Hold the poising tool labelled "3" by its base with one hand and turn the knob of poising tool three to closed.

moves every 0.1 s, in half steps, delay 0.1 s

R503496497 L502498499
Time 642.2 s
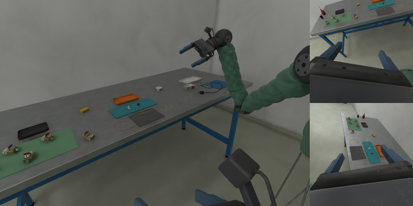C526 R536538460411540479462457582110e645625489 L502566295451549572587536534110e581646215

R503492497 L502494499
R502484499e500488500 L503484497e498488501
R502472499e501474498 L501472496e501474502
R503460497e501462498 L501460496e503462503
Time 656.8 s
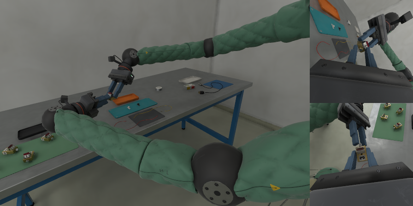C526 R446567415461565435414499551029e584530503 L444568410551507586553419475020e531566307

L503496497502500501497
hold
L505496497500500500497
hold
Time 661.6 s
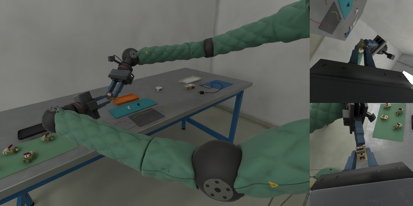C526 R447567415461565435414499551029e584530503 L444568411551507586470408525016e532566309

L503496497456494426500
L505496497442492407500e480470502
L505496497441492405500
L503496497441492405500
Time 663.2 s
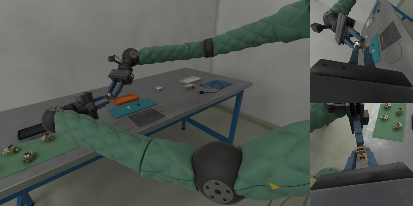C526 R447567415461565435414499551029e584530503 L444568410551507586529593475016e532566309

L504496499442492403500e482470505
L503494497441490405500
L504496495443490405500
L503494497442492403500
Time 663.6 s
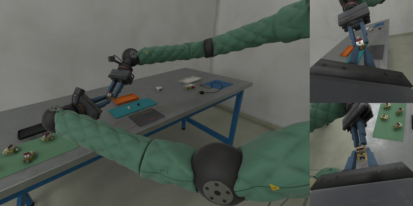C526 R446567415461565435414499551029e584530503 L444568410551507586579536450016e532567308

L505496497443492405500
L503494497441492405500
L503496497443492405500
L503496497443492405500
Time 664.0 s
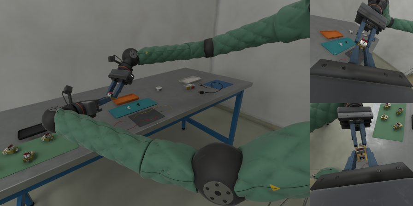C526 R447567415461565435414499551029e584530503 L444568410551507586580458456016e531566308

L505496497446492410500
L504494499465496443500
L502496499487498479500
L503496497
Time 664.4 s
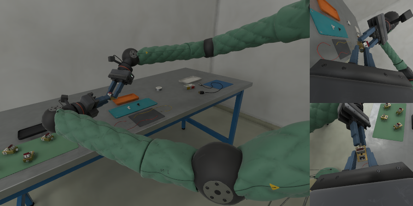C526 R447567415461565435414499551029e584530503 L444568411551507586554419475016e531566308

L503496497500500500497
hold
hold
L505494497500500500497
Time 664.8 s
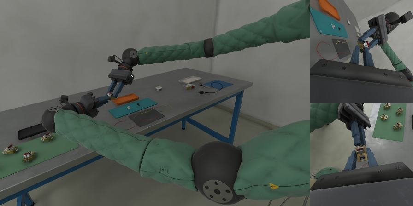C526 R447567415461565435414499551029e584530503 L444568411551507586553419475013e531566308

Le482470503
L503496497500500500497
hold
hold
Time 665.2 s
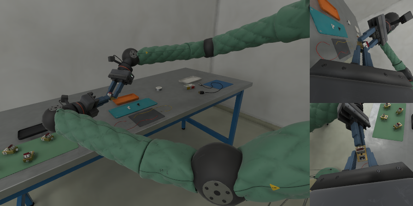C526 R446567415461565435414499551029e584530503 L444568411551507586553419475008e531566308

L503496497504500507500
L503496497524502539500
L503496497544506574500
L503496497556508590500
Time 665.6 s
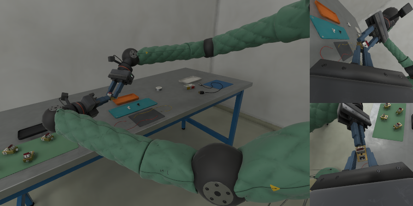C526 R446567415461565435414499551029e584530503 L444568411551508586572441463008e531567308

L503496497559508595500
L503496497559508595500
L503496497559508595500
L503496497559508595500
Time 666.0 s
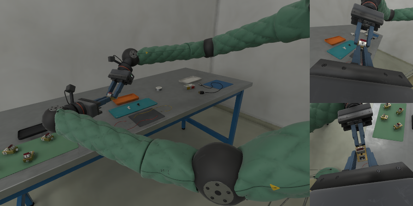C526 R446567415461565435414499551029e584530503 L444568411551507586584517449008e532567308

L503496497558508597500
L503496497557508595500
L503496497559508595500e480468504
L503496497559508595500
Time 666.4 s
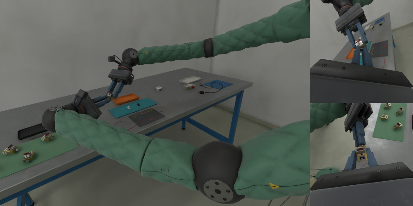C526 R447567415461566435414499551029e584530503 L444568411551507586544583467008e532566308

L503496497558508597500
L503496497558508597500
L503496497559508595500
L503496497559508595500
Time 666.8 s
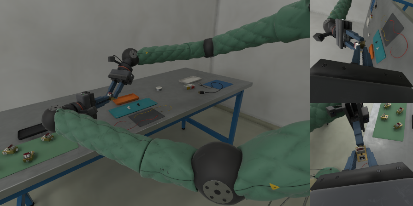C526 R447568415461566435414499551029e584530503 L444568411551508586477597505008e532566308

L503496497559508595500
L504496495560508598500
L504496495560508598500
L503496497557508595500
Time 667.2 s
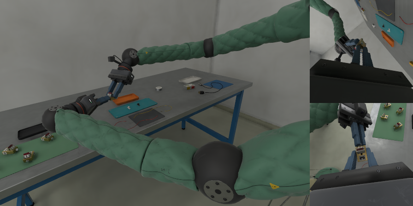C526 R446567415461566435414499551029e584530503 L444568411551507586424551541008e532567309

L503498497559508595500
L503498497558508597500
L503498497557508595500e480468502
L503496497557508595500
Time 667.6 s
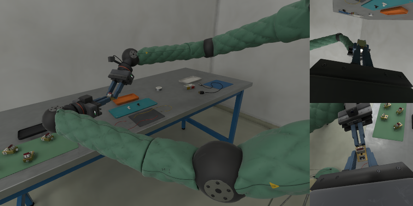C526 R446568415461566435414499551029e584530503 L444568411551507586418473551008e532566309

L503496497558508597500
L503496497559508595500
L503496497556508592500
L503496497536504559500
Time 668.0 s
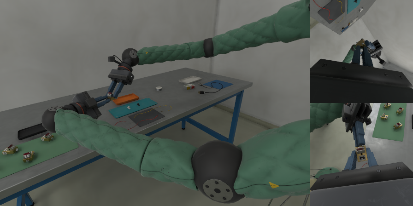C526 R446568415461566436414499551029e584530503 L444568411551507585462413530008e532566309

hold
hold
hold
L503496497500500500507
hold
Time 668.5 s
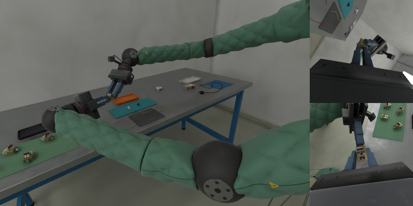C526 R446568415461566436414499551029e584530503 L444568411551507586471407525008e532566309

hold
hold
L503494497487498479500
L503494497465494443500
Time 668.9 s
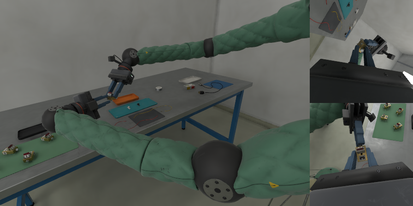C526 R447567415461565435414499551029e584530503 L444568410551507586467410528015e532566309

L503496497448492415500
L505496497443492405500
L505496497441492405500
L504496499441492405500e480470502
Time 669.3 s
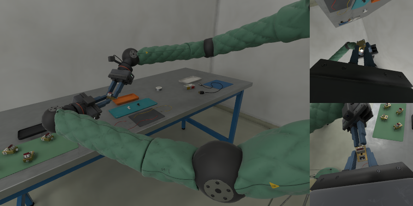C526 R447567415461565435414499551029e584530503 L444568410551507586421464550015e532567309

L503496497443492405500
L501496496443492405500
L503494497441492405500
L504494499441492405500
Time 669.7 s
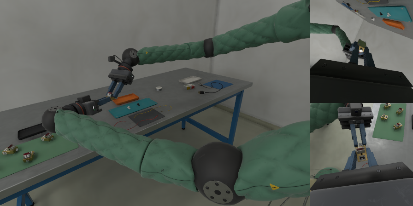C526 R446567415461565435414499551029e584530503 L444568410551507586420542544015e532566309

L505496497442492403500
L503496497442492403500
L503496497442492407500
L503494497442492407500
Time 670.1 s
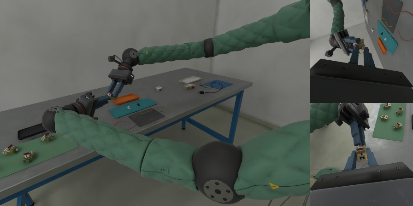C526 R447567415461565435414499551029e584530503 L444568410551507586469595510015e532566309

L505496497443492405500e482470505
L503496497442492403500
L503496497441492405500
L503494497441492405500
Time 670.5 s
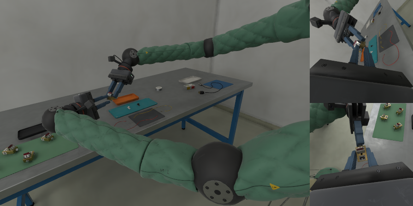C526 R447567415461565435414499551029e584530503 L444568410551507586538588470015e531566308

L504494499443492405500
L503494497442490403500
L505496497441490405500
L503496497442492407500
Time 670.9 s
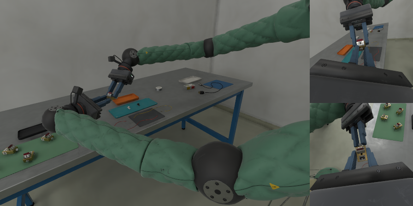C526 R447567415461565435414499551029e584530503 L444568410551507586582527449015e532567308

L503496497442492403500e480466504
L503496497443492405500
L503496497441492405500
L503494497441492405500
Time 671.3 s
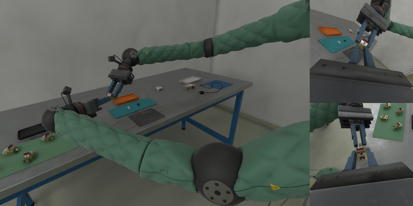C526 R446567415461565435414499551029e584530503 L444568411551507586576449459015e531566308

L503494497454492425500
L503496497476496461500
hold
hold
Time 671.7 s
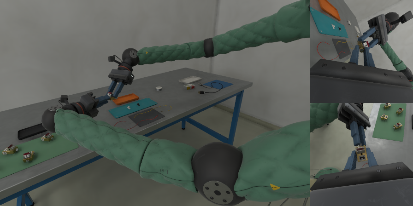C526 R447567415461565435414499551029e584530503 L444568410551508586553419475015e531566308

L505496497502500501497
hold
hold
hold
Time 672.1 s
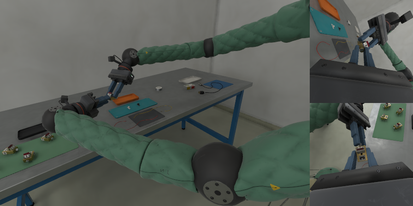C526 R447567415461565435414499551029e584530503 L444568410551507586553419475015e531566308

hold
L503494497500500500497
hold
L503496497500500500497
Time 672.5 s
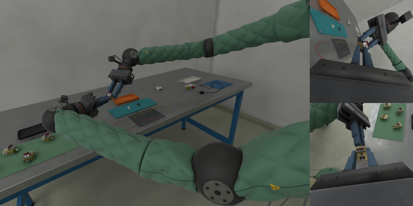C526 R446567415461565435414499551029e584530503 L444568410551507586553419475009e531566308

hold
hold
L502496499513502521500
L502496499534504559500
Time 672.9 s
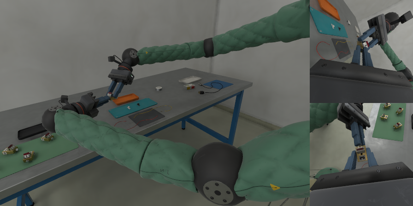C526 R446567415461566436414499551029e584530503 L444568410551507586558423472008e531566308

L503496497552506585500
L503496497558508593500
L503496497561510596500
L502496499559508595500
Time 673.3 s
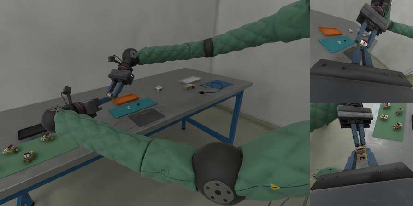C526 R447567415461565435414499551029e584530503 L444568410551507586586487450008e532566309

L503496497558508597500e482472505
L503494497559508595500
L503494497559508595500
L505496497559508595500
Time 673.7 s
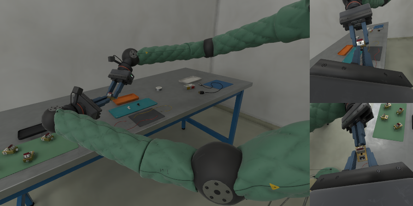C526 R447567415461565435414499551029e584530503 L444568410551507586564563456008e531566308

L505496497559508595500
L505496497558508597500
R501494498499502502500 L503496497559508595500
L503496497559508595500
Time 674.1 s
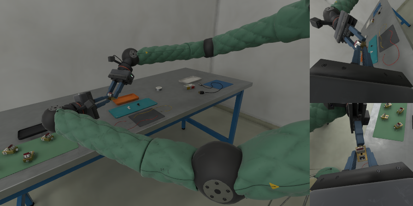C526 R447568415461566435414499551029e584530503 L444568411551508586502599490008e532566309

L503496497559508595500
L505496497561508596500e482472505
L505496497559508595500
L503496497557508595500
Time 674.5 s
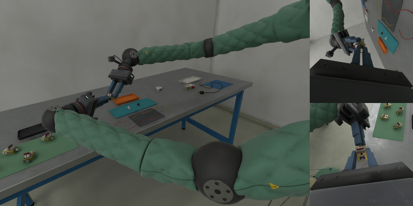C526 R447568415461566436414499551029e584530503 L444568411551507586439574530008e532567308

L505496497557508595500
L505498497559508595500
L505498497559508595500
L503498497557508595500
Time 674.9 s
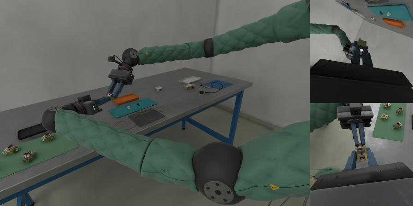C526 R447568415461566436414499551029e584530503 L444568411551507586414503551008e532567309

L503498497558508597500
L503498497557508595500
L503496497557508595500
L503496497558508597500
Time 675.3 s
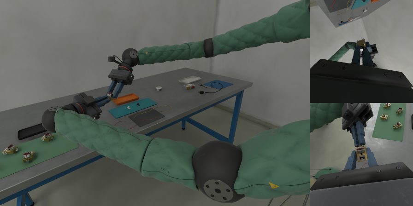C526 R446568415461566436414498551029e584530503 L444568410551507586442430541008e532566310

L503496497546506577500
L503496497522502536500
hold
L503496497502498501500
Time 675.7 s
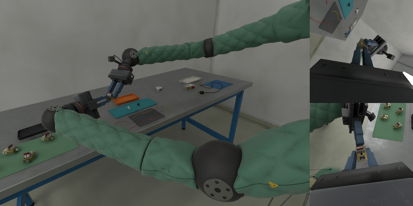C526 R446567415461566436414498551029e584530503 L444568410551508586471408525008e532566310

hold
hold
L502496499500500500508
hold
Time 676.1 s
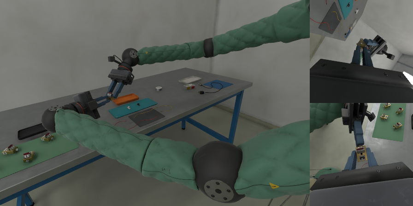C526 R446567415460566436414498551029e584530503 L444568410551508586472407525008e532567310

hold
hold
L503496497495498488500e480470502
L503496497472496454500
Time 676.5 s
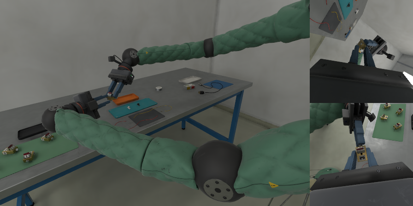C526 R447567415460565435414499551029e584530503 L444568411551507586469409526016e532566309

L504496495452494423500
L505494497444492408500
L504494499443492405500
L502494499443492405500
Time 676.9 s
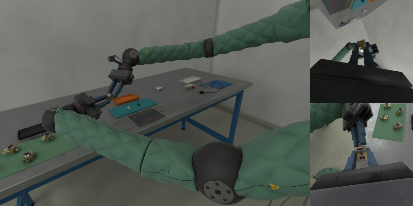C526 R446567415460565435414499551029e584530503 L444568410551507586424457549016e532567309

L503496497441492405500
L503496497441492405500
L505496497440492402500
L505496497443492405500e480470504
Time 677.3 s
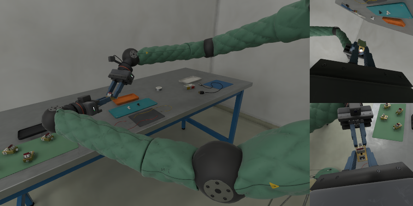C526 R446567415460565435414499551029e584530503 L444568411551507586419537545016e532566309

L503496497441492405500
L501496496441492405500
L503494497442492403500
L505494497442492403500
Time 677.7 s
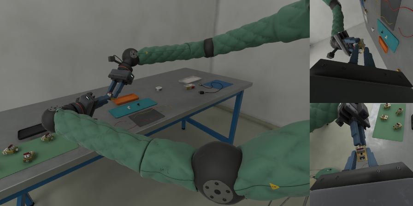C526 R446567415460565435414499551029e584530503 L444568410551507586465593513016e532566309

L505494497443492405500
L504496499441492405500
L503496497443492405500
L503496497441492405500e482468505
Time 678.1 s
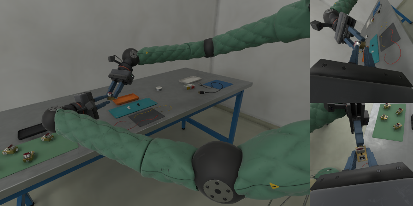C526 R447567415460565435414499551029e584530503 L444568411551507586533591473016e532566309

L503496497443492405500
L503494497443492405500
L505496497443492405500
L505496497442492407500
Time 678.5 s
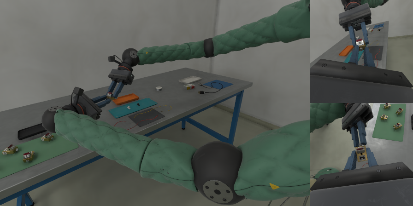C526 R446567415460565435414499551029e584530503 L444568410551507586580533450016e532566308

L503496497441492405500
L502494499443492405500e480468504
L502494499443492405500
L503496497441492405500
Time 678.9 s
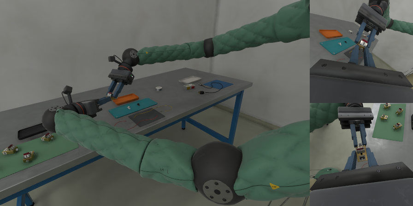C526 R447567415460565435414499551029e584530503 L444568411551507586578454457016e531566308

L504496495448492417500
L503496497469496451500
L503496497489498482500
hold
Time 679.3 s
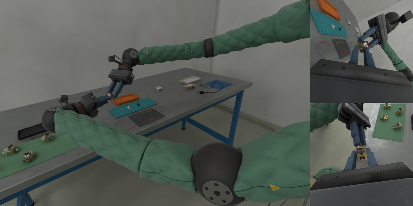C526 R446567415460565435414499551029e584530503 L444568411551507586553419475016e531566308

L503496497500500500497
L503494497
hold
L505496497502500501497
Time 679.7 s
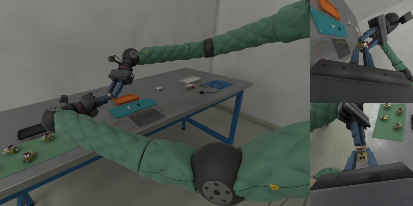C526 R446567415460565435414499551029e584530503 L444568411551507586553419475013e531566308

hold
L503496497500500500497
hold
hold
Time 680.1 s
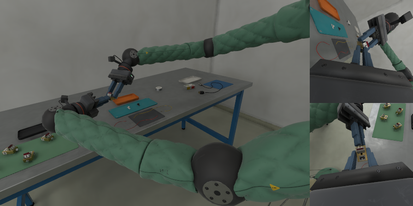C526 R446567415460565436414499551029e584530503 L444568411551507586553419475008e531566308

L503496497507500512500
L503496497528504546500
L503496497549506580500
L503496497558508593500
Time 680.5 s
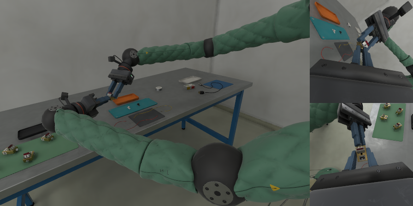C526 R446567415460565436414498551029e584530503 L444568410551507586573444462008e531566308

L503496497559508595500
L503496497559508595500
L505496497560508598500
L505496497559508595500
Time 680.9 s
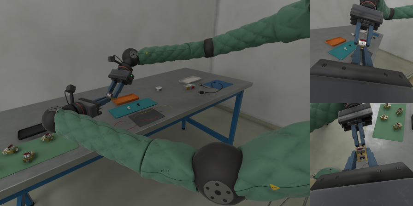C526 R447567415461565435414499551029e584530503 L444568410551507586583522449008e532567308

L502496499559508595500
L502496499557508595500e479466506
R502494499 L503496497558508597500
L504494495558508597500
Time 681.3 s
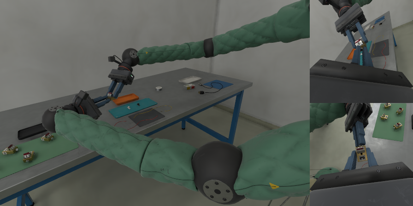C526 R447568415461565435414499551029e584530503 L444568411551507586541586468008e531566308

L503494497557508595500
L505496497559508595500
L505496497559508595500
L503496497558508593500
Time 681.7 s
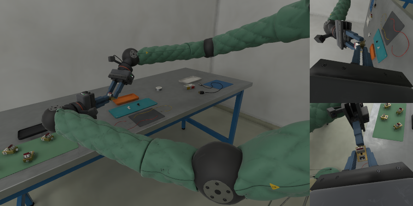C526 R447568415461566435414499551029e584530503 L444568411551508586473596507008e532567309

L503496497559508595500
L503498497559508595500
L503496497558508597500
L503496497558508597500e480468504
